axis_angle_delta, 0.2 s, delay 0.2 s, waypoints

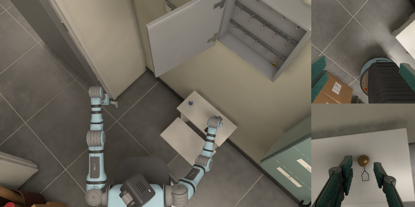R 520 -481 577, 29 -23 -93, -77 -63 -9, 39. L 554 211 840, 0 0 -100, 0 -100 0, 120. Camera -17 -203 2444, 34 7 -94, 0 -100 -7

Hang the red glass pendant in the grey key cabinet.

right position: 0.0 0.0 -0.1
left position: 0.0 0.0 -0.1; rotation: 0.08 0.99 -0.12 0.1
